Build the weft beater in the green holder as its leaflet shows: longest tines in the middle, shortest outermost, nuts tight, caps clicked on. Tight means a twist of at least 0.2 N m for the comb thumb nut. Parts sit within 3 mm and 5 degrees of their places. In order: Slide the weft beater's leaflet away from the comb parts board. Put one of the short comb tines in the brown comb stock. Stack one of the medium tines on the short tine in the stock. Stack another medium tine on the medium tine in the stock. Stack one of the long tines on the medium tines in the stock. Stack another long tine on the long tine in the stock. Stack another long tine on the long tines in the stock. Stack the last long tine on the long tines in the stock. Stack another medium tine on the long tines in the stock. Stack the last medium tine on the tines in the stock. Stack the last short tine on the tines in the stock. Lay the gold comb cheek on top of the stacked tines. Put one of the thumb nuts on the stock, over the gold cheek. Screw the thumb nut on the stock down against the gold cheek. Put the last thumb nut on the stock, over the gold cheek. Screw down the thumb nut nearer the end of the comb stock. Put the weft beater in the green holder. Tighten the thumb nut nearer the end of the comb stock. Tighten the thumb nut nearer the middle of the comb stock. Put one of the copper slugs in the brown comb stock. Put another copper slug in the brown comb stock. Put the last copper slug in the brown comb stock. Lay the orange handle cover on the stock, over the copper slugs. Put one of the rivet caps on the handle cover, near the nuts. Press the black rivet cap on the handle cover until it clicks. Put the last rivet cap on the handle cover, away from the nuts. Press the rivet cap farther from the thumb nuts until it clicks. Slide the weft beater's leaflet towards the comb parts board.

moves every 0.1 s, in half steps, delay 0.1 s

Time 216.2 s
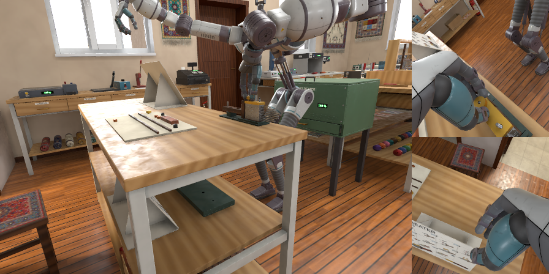C517 R388437653554584503426550456029t521533653i530583654m506583654e468427710 L543530475500600500518500402017t522459652i534422654m509420654e646453479

L500500500500546497500
L500500500499518498500
L503500500t500494499i499502500m500504499
L503500500499500498500t500493498
Lt500494499
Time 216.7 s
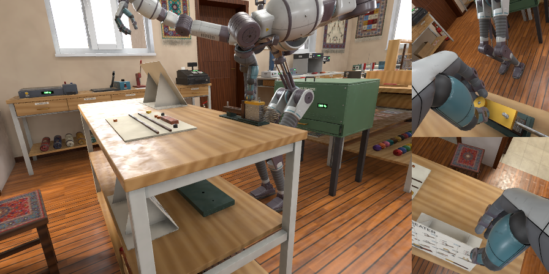C517 R388437653554584503426550456029t521533653i530583654m506583654e468427710 L542530475500600500481500402017t522459652i533422654m509420654e635451477

L500502500499498498500t500498499i500501499m500502499
L498502501499496498500t501500500i501500500m500500499
L501500502500492500500t500501500i501499500m500499500
L501500502500488500500i500498500
L501500502500470497500t500500499m500498500
